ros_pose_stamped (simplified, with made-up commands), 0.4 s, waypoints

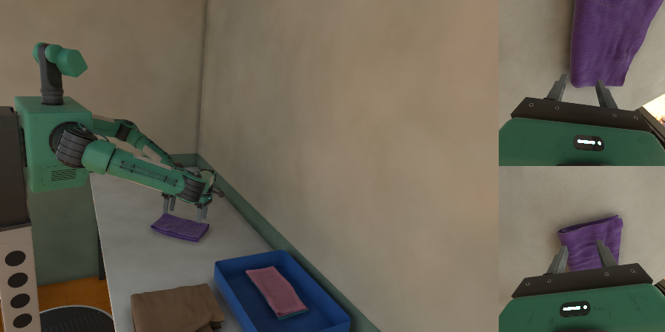R 631 -165 71, -13 -9 -99, -79 -59 16, 57. L 540 0 62, -18 -13 -97, -79 -57 23, 58. Base. Camera -205 -1481 889, 61 73 -32, 79 -61 11
right_pose: {position: {x: 0.6306, y: -0.1655, z: 0.0712}, orientation: {x: 0.890, y: -0.449, z: -0.038, w: 0.071}}
right_gripper: {position: 0.0573}
left_pose: {position: {x: 0.5397, y: -0.0001, z: 0.0624}, orientation: {x: 0.883, y: -0.455, z: -0.052, w: 0.101}}
left_gripper: {position: 0.0578}
base: {forward: 0.0000, left: 0.0000, turn_left: 0.000}

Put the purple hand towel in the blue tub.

right_pose: {position: {x: 0.6468, y: -0.1527, z: 0.0612}, orientation: {x: 0.889, y: -0.451, z: -0.039, w: 0.073}}
left_pose: {position: {x: 0.5369, y: -0.0005, z: 0.0564}, orientation: {x: 0.878, y: -0.467, z: -0.053, w: 0.092}}
base: {forward: -0.0001, left: -0.0004, turn_left: 0.000}
